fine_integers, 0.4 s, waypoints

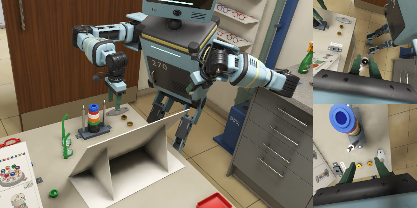R 481 -49 120, -1 -2 -100, -37 -93 2, 56. L 316 237 242, -20 -49 -85, -93 36 1, 23. Base. Camera 1400 677 888, -74 -41 -54, -54 83 12
48098,-4871,12045,30664,-5944,-32,5583,31595,23696,24200,14940,-21838,4166,2304,0,0,0

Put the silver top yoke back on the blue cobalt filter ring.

39342,-9276,5635,30693,-6088,-137,5583,31593,23658,24214,14946,-21847,4157,1382,-6,-1,-1
